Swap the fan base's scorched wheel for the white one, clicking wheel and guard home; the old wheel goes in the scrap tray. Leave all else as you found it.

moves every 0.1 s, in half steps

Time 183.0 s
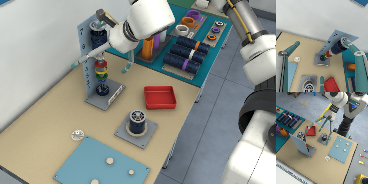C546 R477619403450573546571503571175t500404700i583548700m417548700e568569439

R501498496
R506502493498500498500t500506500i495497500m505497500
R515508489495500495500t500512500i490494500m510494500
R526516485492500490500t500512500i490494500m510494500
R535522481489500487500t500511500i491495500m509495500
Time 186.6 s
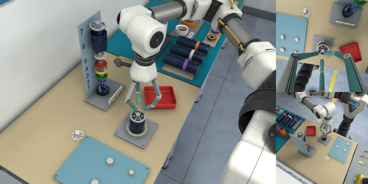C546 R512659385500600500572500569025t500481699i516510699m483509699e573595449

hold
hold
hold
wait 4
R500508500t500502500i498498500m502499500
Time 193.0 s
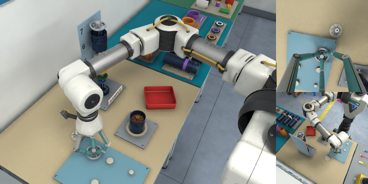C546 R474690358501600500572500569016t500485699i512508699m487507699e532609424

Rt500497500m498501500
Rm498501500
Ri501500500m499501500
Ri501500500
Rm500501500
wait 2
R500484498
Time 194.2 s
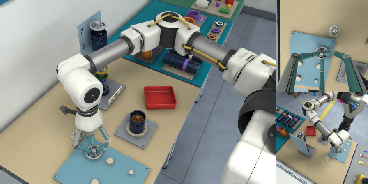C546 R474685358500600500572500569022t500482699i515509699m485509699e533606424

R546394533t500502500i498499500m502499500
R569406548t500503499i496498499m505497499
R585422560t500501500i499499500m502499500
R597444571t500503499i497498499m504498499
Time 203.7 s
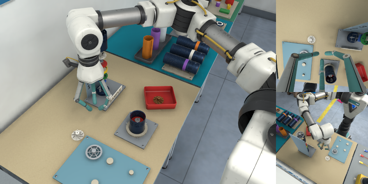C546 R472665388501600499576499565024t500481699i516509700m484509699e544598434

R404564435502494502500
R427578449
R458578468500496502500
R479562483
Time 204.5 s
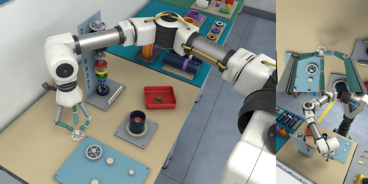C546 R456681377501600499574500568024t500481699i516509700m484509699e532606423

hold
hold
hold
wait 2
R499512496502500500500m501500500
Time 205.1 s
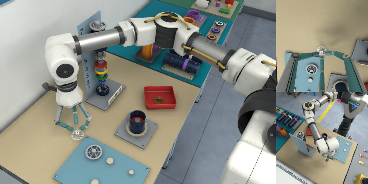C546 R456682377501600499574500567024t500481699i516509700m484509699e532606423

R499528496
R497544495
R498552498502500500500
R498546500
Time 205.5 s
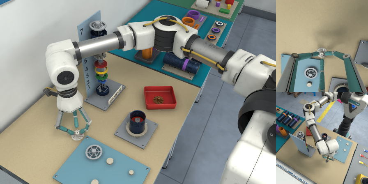C546 R455688377501600500574499568024t500481699i516509700m485509699e531609422

R500536498
hold
hold
R500502498
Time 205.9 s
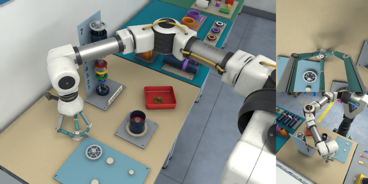C546 R455692377500600500574499567024t500481699i516509700m485509699e531611422

Rt500502500i497498500m502498500
Rt500504500i495497500m504497500
Rt500504500
Rt500504500i495497499m504498500
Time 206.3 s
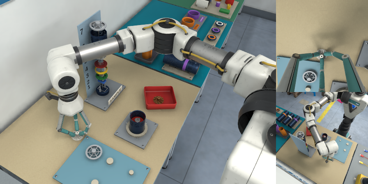C546 R455692377500600501574499567015t500485699i512507700m488507699e531611422

Rt500504500i495498500m504498500
Rt500504500i496498500
Rt500502499i497499499m503498499
Rt500505497i492495496m508495496
Rt500509496i487492494m513492494
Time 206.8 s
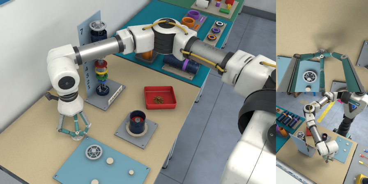C546 R455692377500600500574499568010t500488699i509505699m490506699e531611422

hold
Rt500509497
Rt500507498i491495496m509494496
Rt500506498i493496497m507495497
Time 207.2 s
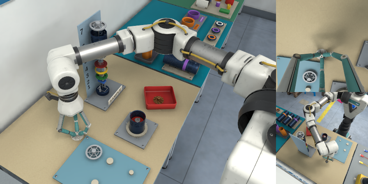C546 R455692377500600500574499567009t500488698i508505699m491506699e531612422

hold
hold
R500484498
R500466498
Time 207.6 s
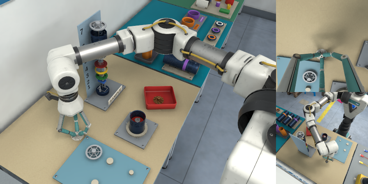C546 R455692377500600500574499567009t500488698i508505699m490506699e531611422

R505436497
R515412499
R531394501i494494497
R552390506
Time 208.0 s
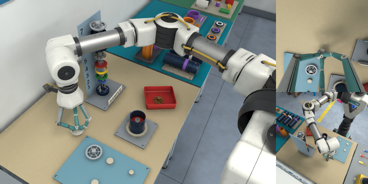C546 R457681377500600501574500568009t500488698i508505699m490506699e532606424

R575398511
R597412514
R615434518
R627454520
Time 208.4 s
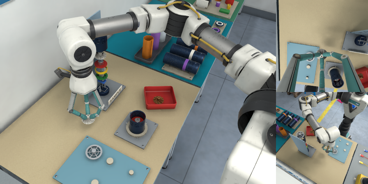C546 R470666379500600501574500567009t500488698i509505699m490505699e541599432

R633472522t500507498i492494496m509495496e596486567
R637484520t500508498i490493496m511494496e601490564
R637492518t500509497i489493495m512493495
R635502518m511493496
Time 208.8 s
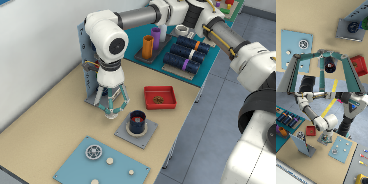C546 R490663383499600501574500567008t500488699i509504698m491506698e556596442

R625512518
R609520516t500508498i492494497m509494497
R578528509t500506499i494495498m507495498
R548530505
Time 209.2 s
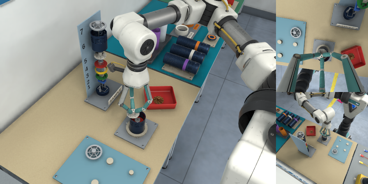C546 R508666386499600501574500567009t500488699i509505699m491506699e570598448

R522522501t500506498m507495497
R509512498
hold
hold
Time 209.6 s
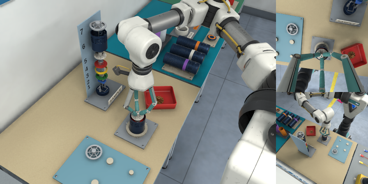C546 R511669386500600501574500567009t500488699i509505699m491506699e572600449

hold
R502508498
R502518498
R502524498
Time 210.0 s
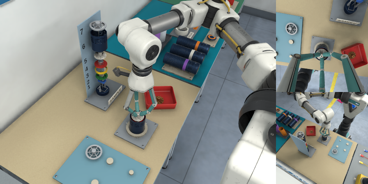C546 R511670386500600501574499567009t500488699i509505699m491506699e572601449

R502524498
R500520498
R500516498
R500514498
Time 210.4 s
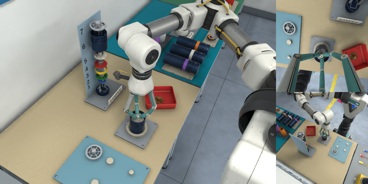C546 R511674387500600500574499567009t500488699i509505699m491506699e573603449

R501512496
hold
hold
R500500498i493494497m506494497
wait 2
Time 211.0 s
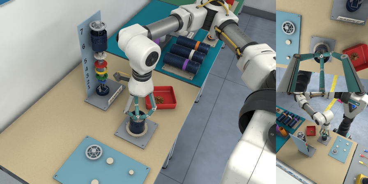C546 R511675387500600500574499568009t500488699i509504699m491505699e573604449

R500506498t500511496i488492494m512492495
R500510498t500514495i483489492m516489493
R500516498t500515494m517488492
R500520498i483488492
R500524498t500514495
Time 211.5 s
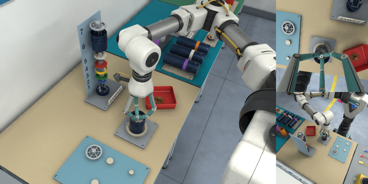C546 R511676386500600500574500568007t500488698i508504698m492505698e573604449

R500526498i482490492m518489492
hold
hold
R502526498
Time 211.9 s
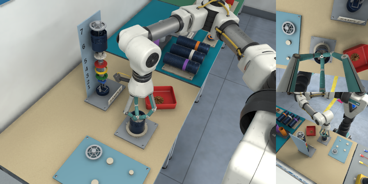C546 R511676386499600500574500567007t500489697i508505697m492506697e573604449

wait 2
R502516498
R502508498
R502502498
R502496498
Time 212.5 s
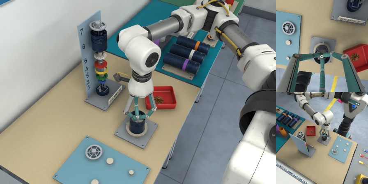C546 R511676386500600500574500567007t500489697i508505698m492506698e573604449

R502494498
R502492498
R500492498500500500500
Rt500510498i488494496m511492496
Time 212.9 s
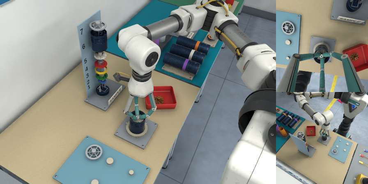C546 R511676387500600500574500567007t500488698i508504698m492506698e573604450

R501494496t500512497i486493495m513491495
Rt500513495i484491493m516490493
Rt500515494i482489491m518489491
hold
hold
R500496498
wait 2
Rt500507497i491495496m509494496
Rt500501500i500500501m501500500
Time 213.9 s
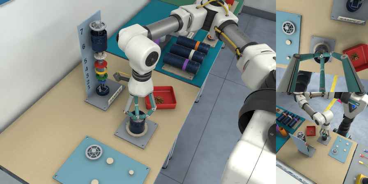C546 R511675386500600500574500568008t500488698i508505698m492506698e573604450

Rt500499500i501501500m499501500
Rt500499500i501501500m499501500
Rt500499499i501500499
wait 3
R501482496e506488501
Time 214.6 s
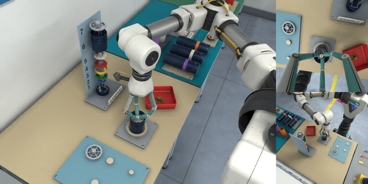C546 R511675387500600500574500567012t500486698i511505698m491508699e573604450

R497464493e498480498
R478444479t500500501i501501500m498501500e477468491
R451438460t500496501i505503500m494502500
R421448439500498500500i506504501m494502501
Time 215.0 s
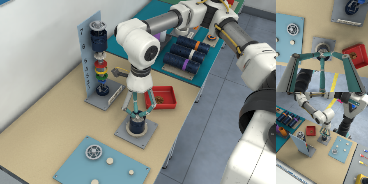C546 R510670385500600500574500567014t500486698i511506698m490508699e570600448

R399466422t500496501m495501501
R387486411500498500500
R381502408500498500500
R383518408
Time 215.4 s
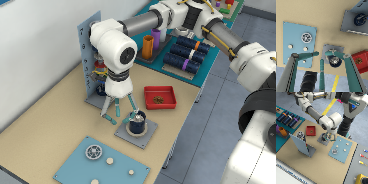C546 R492665373501600500573499568025t500481699i516509699m484509700e550597438

R389536412500498502500
R404558425
R425574440e435534442
R453574461
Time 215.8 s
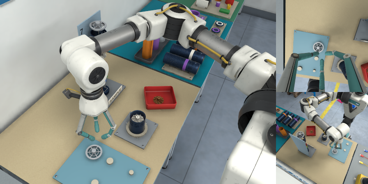C546 R476673361501600500573499569025t500481699i516509699m484509700e535601426

R476562478
R492540490
hold
hold
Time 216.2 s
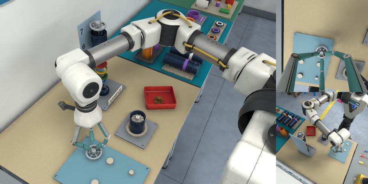C546 R473681358500600500572500569025t500481699i516509699m484509700e533605424

R500500498
hold
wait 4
R501512496
R501526496
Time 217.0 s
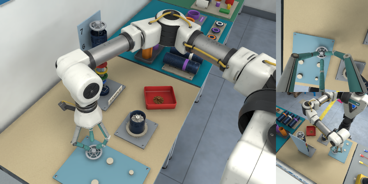C546 R473682358500600500572500569025t500481699i516509699m484509700e533605424

R501540494
R501544496502498500500
R501538496
R501530496
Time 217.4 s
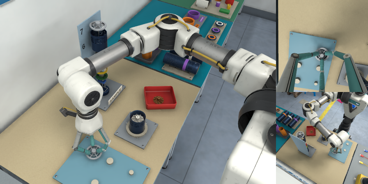C546 R473688358500600500572500569025t500481699i516509699m484509700e532608424

R503520497
hold
R500502498
Rt500503500i498499500m503498500
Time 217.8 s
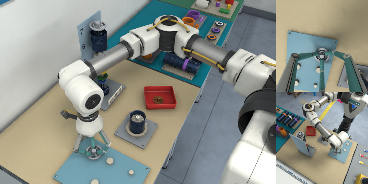C546 R474690358500600500572500570025t500481699i516509699m484509700e532610424

Rt500505500i496498500m505497500
Rt500505500
Rt500505500i496498500m505497500
Rt500505500i496498500m504498500
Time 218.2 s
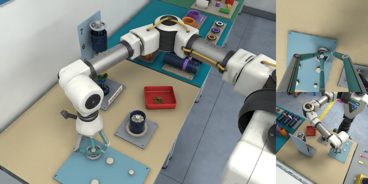C546 R473690358500600500572500570014t500487700i513507699m489507700e532609424

Rt500501500i496498500m501499500
Rt500503499i497498499m504497498
Rt500507497i492495496m510494495
Rt500510496i489493495m514492494
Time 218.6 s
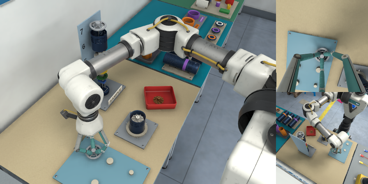C546 R473690358500600500572500570011t500488699i511506699m490506699e532609424

Rt500508497i491495496m510494496
hold
hold
R500484498
R500466498
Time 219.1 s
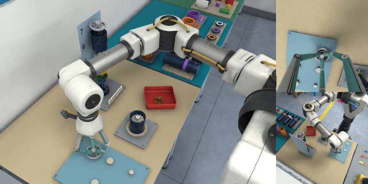C546 R473690358500600500572500570011t500488699i511506699m490506699e532609424

R504438501
R513416505
R529398519
R546392531
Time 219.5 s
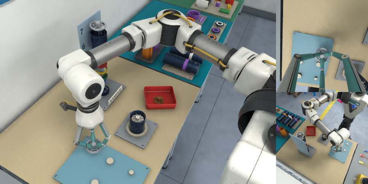C546 R475679359500600500572500569011t500488699i511506699m490506699e534604425

R567404548500500498500
R583420560
R595442570
R604460575
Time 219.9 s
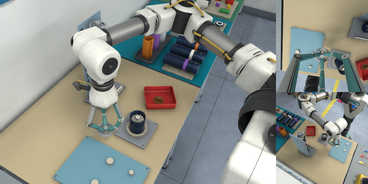C546 R486666368500600500572500569011t500488699i511506699m490506699e545597434

R608478577i490495497m509493497
R608492577e620502568
R600506574e616510559
R588518563e606514548
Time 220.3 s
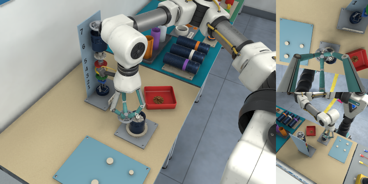C546 R502664380500600500572500569011t500488699i511507699m490506700e562597445

R564526543
R539530525
R520522511
hold
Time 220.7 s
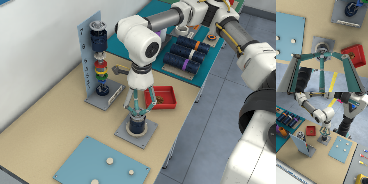C546 R511668386500600500572500569011t500488699i511507699m490506700e572600449

hold
hold
hold
R499506496
R499512496
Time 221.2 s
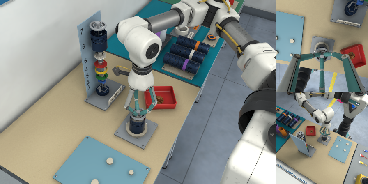C546 R511669386500600500572499569011t500488699i511507699m490506700e572600449

R501516496t500507498i491495496m510492496
R501516496
hold
hold
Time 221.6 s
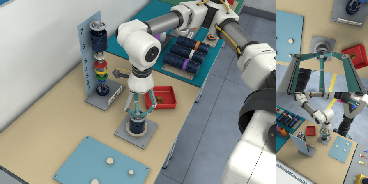C546 R511671386501600500572499569011t500488699i510506699m490506700e572601449

hold
hold
R500506498t500510497i488493495m514491494
R500510498t500511496i487492494m515490493
R500516498
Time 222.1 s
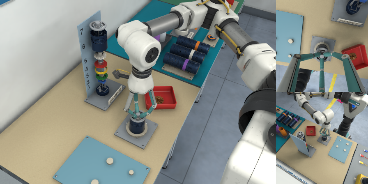C546 R511672386500600500572500569010t500488699i510506699m490505699e572602449

R500520498t500513496i485491494m517489493
R500524498t500514495i483490493m519488492
R500526498t500515495i481488492m521487491
R500526498t500516494m521488491
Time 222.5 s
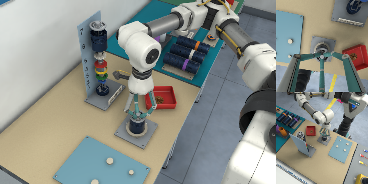C546 R511673386500600500572500569010t500489698i510507698m490506699e572602449

hold
hold
hold
R500514498
R500508498
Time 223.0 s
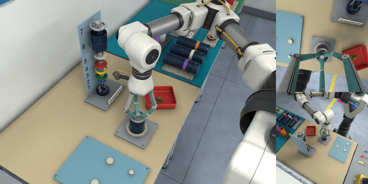C546 R511673386500600501572500569009t500490698i510507698m490506698e572603449

R500502498
R502498498
R502496498
R502496498
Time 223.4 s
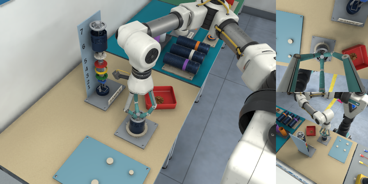C546 R511672386500600500572499569010t500489698i510507698m490506699e572602449

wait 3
Rt500513496i484490494m519490493
Rt500511497i488492496m515492495
Rm515492494
Ri487492495
hold
hold
Rt500506498i493496497m508496497
Rt500501500i500500501m500500501
Rt500499500i501500500m499500500
Rt500498500i501501500m499501500
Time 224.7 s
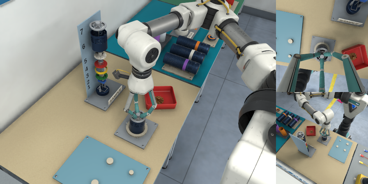C546 R511672386500600500572499569012t500488699i511507699m489506700e572602449

Ri502501499m498501499
Rt500498500
Rm498501500
hold
R499490496t500495500i504502500m495503500
R501474496500500502500t500489500i510505501m490506500
R503456497498500510500t500484500i514508501m486508500
